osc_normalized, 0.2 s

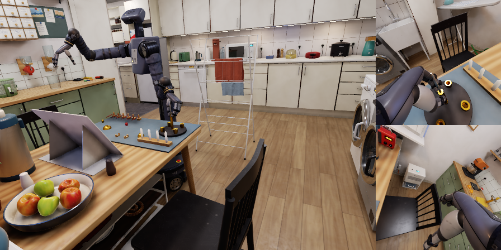R 607 -59 1187, 0 0 -100, 100 0 0, 96, tips 15 -12 123, 21 106 124, 4 106 125, -13 107 122, -28 104 102. L 160 632 870, 35 14 -93, 38 -93 0, 11, tips 15 -30 124, 24 -57 125, 7 -56 125, -10 -41 66, -21 -39 59. Base. Camera 719 1753 1270, -48 -80 -35, -84 53 -7

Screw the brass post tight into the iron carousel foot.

[0.000, 0.000, 0.000, 0.000, 0.000, 0.000, -1.00, 0.000, 0.000, 0.000, 0.000, 0.000, 0.000, 0.000, 0.000, 0.000, 0.000, 0.000, 0.000, 0.000, 0.000, 0.000, 0.004, 0.006, -0.001, 0.000, 0.004, -0.426, 1.00, 0.003, -0.029, -0.006, -0.001, 0.011, -0.004, -0.003, 0.012, -0.005, 0.000, 0.000, -0.006, -0.001, 0.000, -0.006, 0.000, 0.000, 0.000]
